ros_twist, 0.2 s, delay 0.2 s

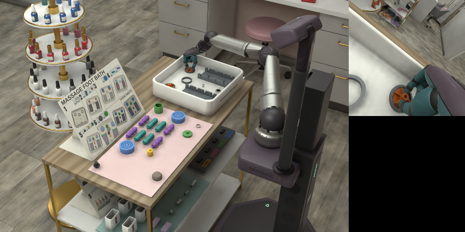R 666 -364 49, 0 -1 -100, 100 -5 1, 4, tips 16 33 124, 16 59 125, 7 46 63, -10 43 55, -22 42 51. Base. Camera -449 1700 1474, 41 -69 -60, -86 -51 0

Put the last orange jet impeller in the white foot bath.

twist: {linear: {x: 0.000, y: 0.002, z: 0.043}, angular: {x: 0.00, y: 0.00, z: 0.00}}
gripper: {position: 0.014}
thumb: {thumb_x: -0.003, thumb_y: -0.037, thumb_z: 0.000}
index: {index_x: 0.001, index_y: 0.037, index_z: 0.001}
middle: {middle_x: 0.000, middle_y: 0.000, middle_z: 0.000}
ring: {ring_x: 0.000, ring_y: 0.000, ring_z: 0.000}
little: {little_x: 0.000, little_y: 0.000, little_z: 0.000}
cmd_vel: {linear: {x: 0.000, y: 0.000}, angular: {z: 0.00}}
